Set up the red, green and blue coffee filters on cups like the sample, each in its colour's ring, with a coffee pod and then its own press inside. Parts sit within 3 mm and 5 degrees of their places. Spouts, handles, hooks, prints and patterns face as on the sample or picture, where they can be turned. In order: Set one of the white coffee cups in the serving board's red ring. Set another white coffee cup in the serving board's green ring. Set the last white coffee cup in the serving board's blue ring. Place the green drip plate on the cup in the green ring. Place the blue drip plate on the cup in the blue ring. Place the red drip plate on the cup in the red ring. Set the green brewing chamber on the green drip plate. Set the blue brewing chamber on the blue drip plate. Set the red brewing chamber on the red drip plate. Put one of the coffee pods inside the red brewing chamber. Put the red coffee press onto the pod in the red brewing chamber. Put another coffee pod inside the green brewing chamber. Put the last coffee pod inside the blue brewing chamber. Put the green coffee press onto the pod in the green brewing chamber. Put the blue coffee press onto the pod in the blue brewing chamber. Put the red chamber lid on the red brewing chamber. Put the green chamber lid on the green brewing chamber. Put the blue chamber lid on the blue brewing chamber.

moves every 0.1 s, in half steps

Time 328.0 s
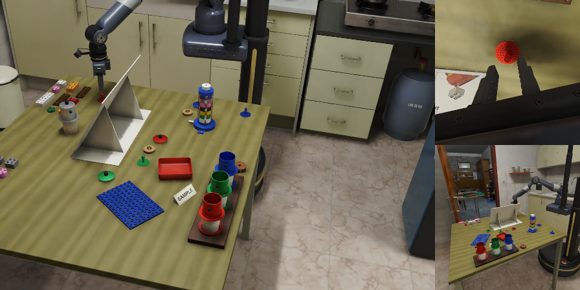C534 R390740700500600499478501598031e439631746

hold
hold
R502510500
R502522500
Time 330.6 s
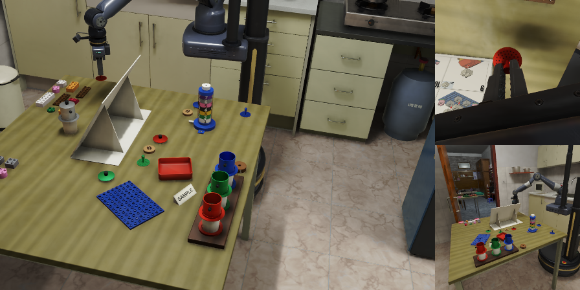C534 R391721700500600499477501597010e443620749

R515400513
R531416528
R548438543
R561468556
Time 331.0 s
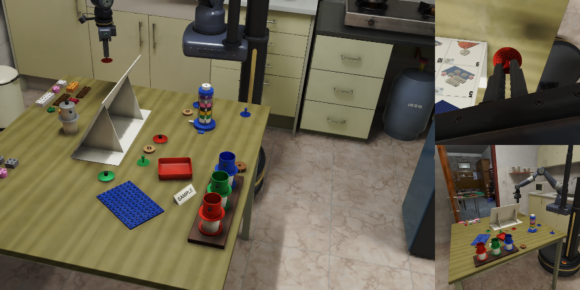C534 R399705707500600499477501597010e451606756

R569488563
R557498553
R539500537
R520500518
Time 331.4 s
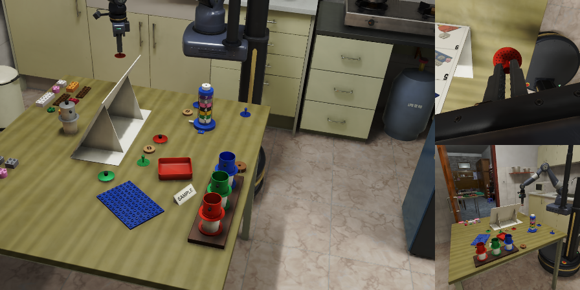C534 R410705717500600499477501597010e459596763

R508498507
hold
hold
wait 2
B494499500
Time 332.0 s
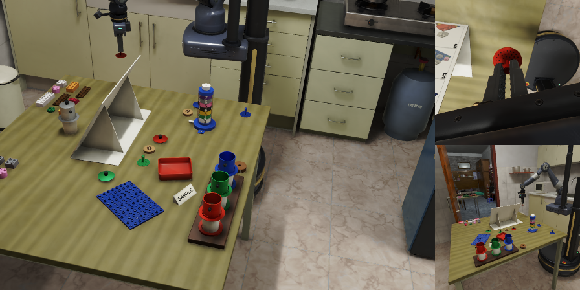C534 R410705717500600499477501597010e459595763

B484499501
B473498501
B464497502
B455495502
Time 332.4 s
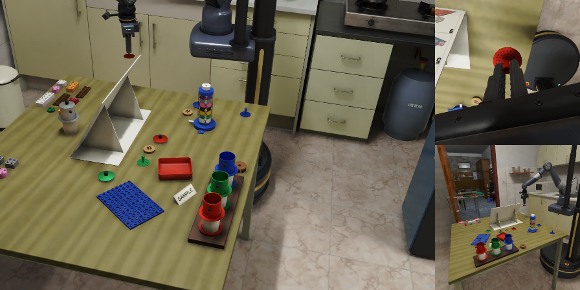C534 R421705717500600499477501597010e470595763

B448495503
B441494503
B437494503
B434494503
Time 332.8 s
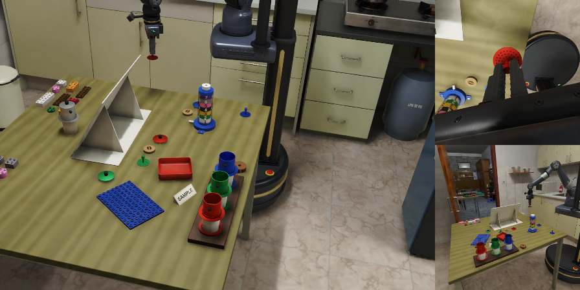C534 R447705716500600499476501597010e496595763

B435494503
B436494503
B440494503
B445494503
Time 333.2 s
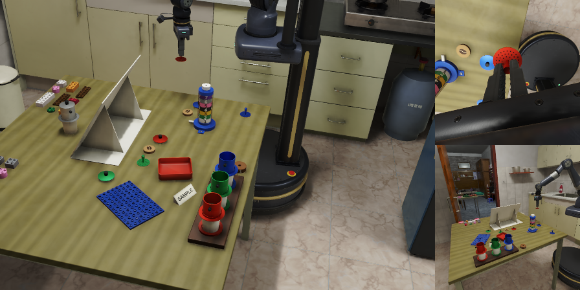C534 R476705715500600499475500597010e524595762

B451495503
B460496502
B469497501
B479498501
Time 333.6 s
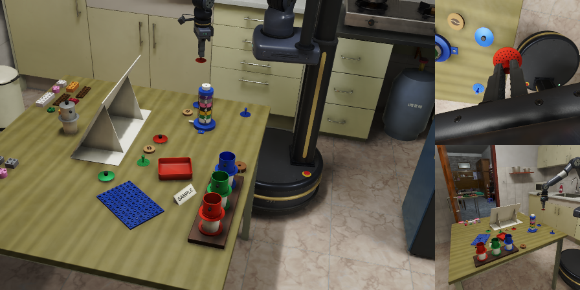C534 R496705715500600499475500597010e543595762

B490499501
B495503500
B492509500
B483517500
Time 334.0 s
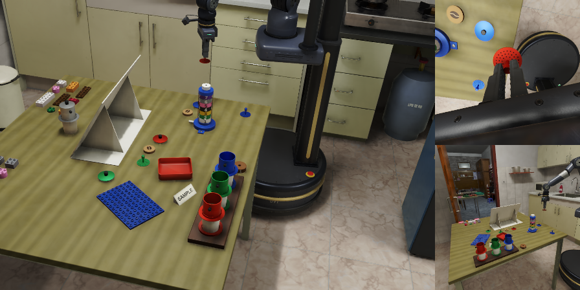C534 R499705714500600499475501597010e547595761

B475525500
B468531500
B462537500
B458541500
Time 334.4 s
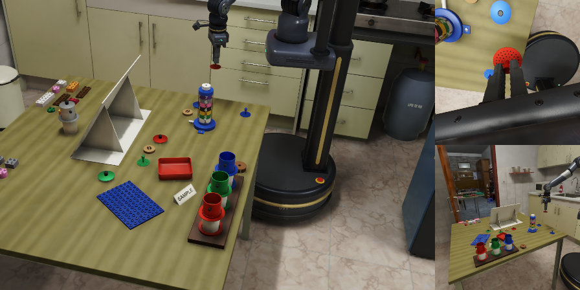C534 R512705699500600499475501597010e560595747

B455544501
B454546501
B454546500
B455544500
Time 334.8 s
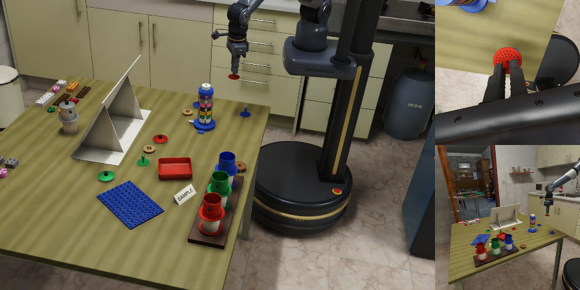C534 R530705678500600500474500597010e578595725

B458541501
B463536501
B469531500
B475525500
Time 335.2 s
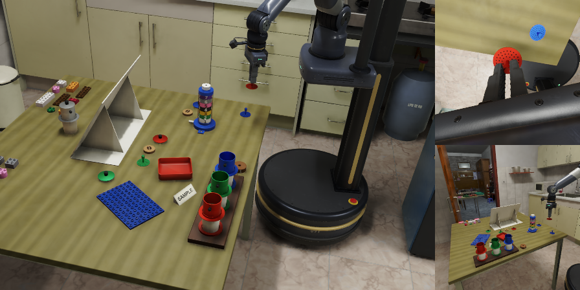C534 R546705660500600500474500597010e594595708

B483517500
B491508500
B497505500
B498511499
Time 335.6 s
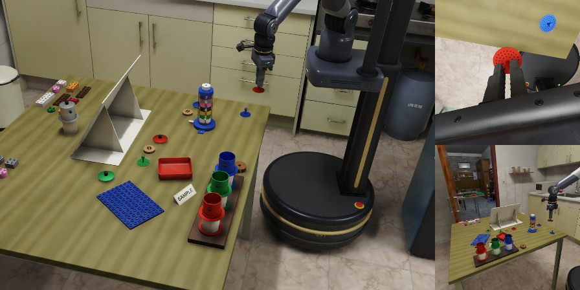C534 R551705655500600499474501597010e598595703

B496523498
B492534497
B490544497
B488552496
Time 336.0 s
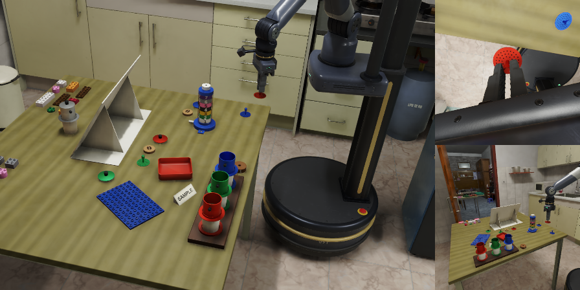C534 R552705642500600499475501597010e600595689

B487558495
B486561495
B486561496
B487561495
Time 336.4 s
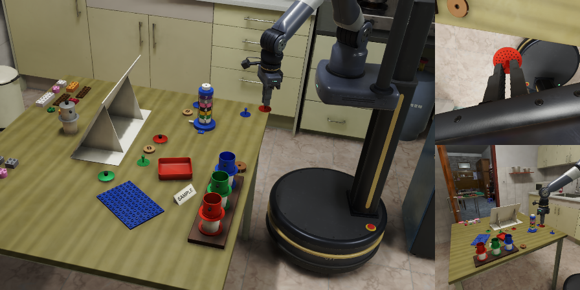C534 R555705616500600499476501597010e603595663

B488556495
B489550496
B491541497
B493531498
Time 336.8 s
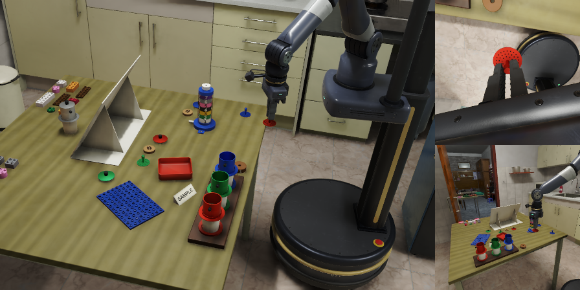C534 R557705595500600500478500597010e606595641

B495520498
B498509499
B502506500
B506511501
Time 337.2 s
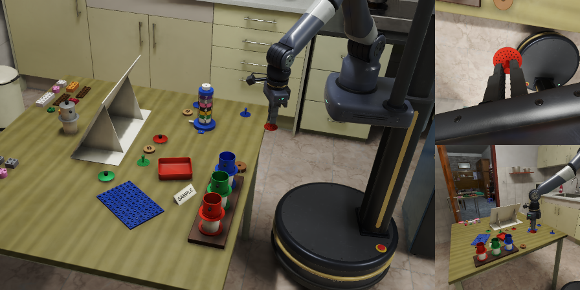C534 R557705590500600499478501598010e606595635

B510521500
B515531500
B519539500
B522545500
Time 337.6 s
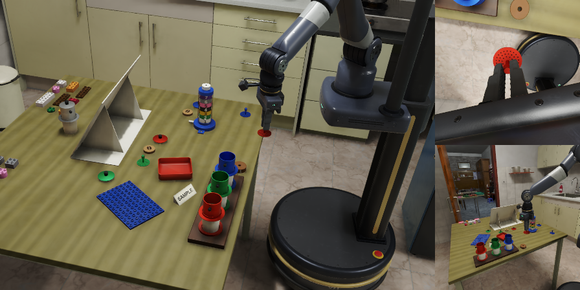C534 R549705577500600499478501598010e599595623

B525551500
B527555501
B528558501
B529560500
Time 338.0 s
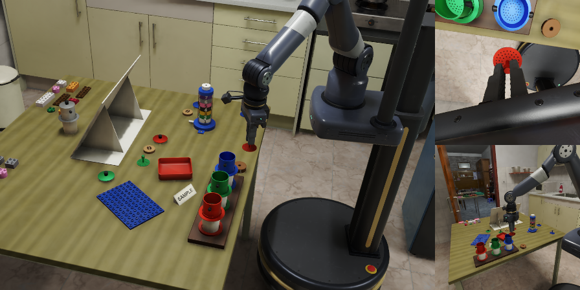C534 R537705558500600499478501597010e585595600

B530560500
B529558501
B527555501
B525552500
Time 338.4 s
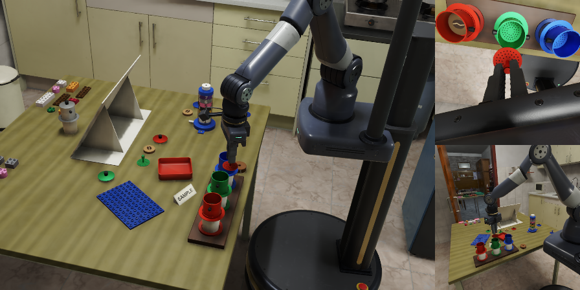C534 R520705530500600499478501597010e569595576

B523547500
B519539500
B515531500
B511523500
